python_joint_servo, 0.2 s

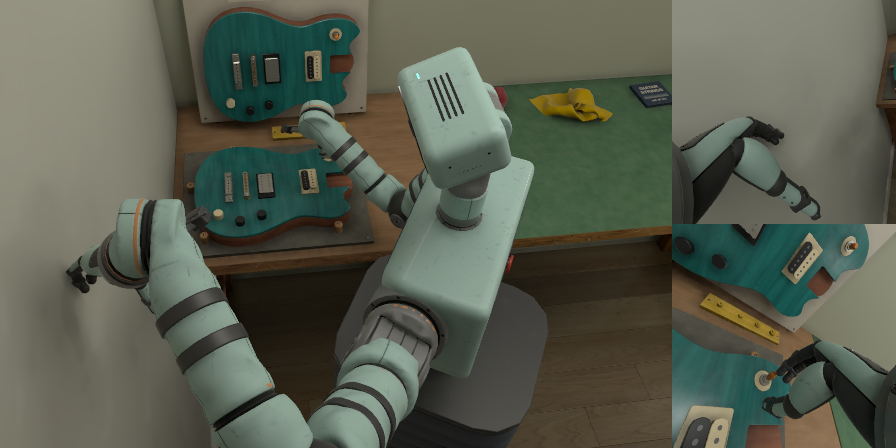R joints 18 8 19 102 15 -134 109, 401 -447 93, 0 0 -100, 1 -100 0, 31, tips 13 17 105, 18 61 105, 4 60 106. L joints 17 123 21 108 144 -94 60, 348 344 544, 0 0 -100, -100 0 0, 81, tips 13 10 103, 18 -89 104, 4 -90 105. Torso joints 395. Base. Camera -67 665 1223, 24 -60 -76, -92 -39 2
right.servo_j([0.307, 0.141, 0.339, 1.787, 0.268, -2.331, 1.909])
right.gripper.move(0.031)
right.move_thumb(0.013, 0.017, 0.105)
right.move_index(0.018, 0.061, 0.105)
right.move_middle(0.004, 0.060, 0.106)
left.servo_j([0.293, 2.148, 0.372, 1.890, 2.521, -1.641, 1.056])
left.gripper.move(0.081)
left.move_thumb(0.013, 0.010, 0.103)
left.move_index(0.018, -0.089, 0.104)
left.move_middle(0.004, -0.090, 0.105)
torso.move(0.395)
base.move(0.000, 0.000, 0.000)

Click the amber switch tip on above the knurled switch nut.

right.servo_j([0.308, 0.150, 0.342, 1.779, 0.270, -2.323, 1.905])
right.gripper.move(0.017)
right.move_thumb(0.014, 0.031, 0.102)
right.move_index(0.018, 0.052, 0.103)
right.move_middle(0.004, 0.054, 0.104)
left.move_middle(0.003, -0.090, 0.105)
